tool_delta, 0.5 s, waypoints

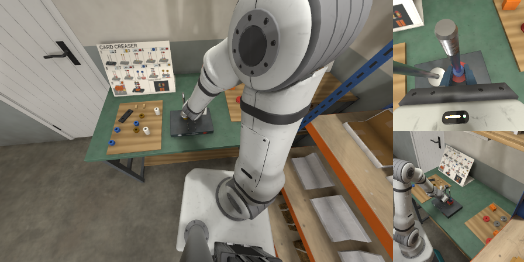R -5 550 476, 2 77 64, 100 0 -3, 26. Base. Camera 646, 0 85 53, 100 0 0

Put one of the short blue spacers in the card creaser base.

R500500500500500500511 B500500500
